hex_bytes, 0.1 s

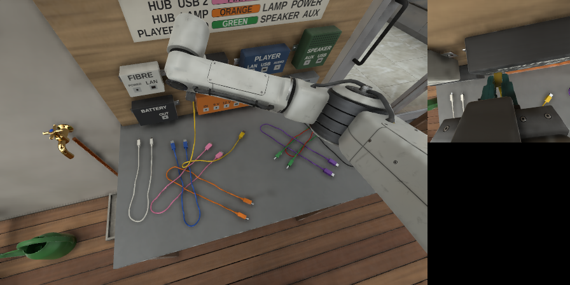R -79 377 489, -12 85 51, 97 -1 24, 15. Base. Head -14 57. Camera 609, 0 84 54, 100 0 0

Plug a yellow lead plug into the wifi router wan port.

7D38047E4800800800FF6804800800800800
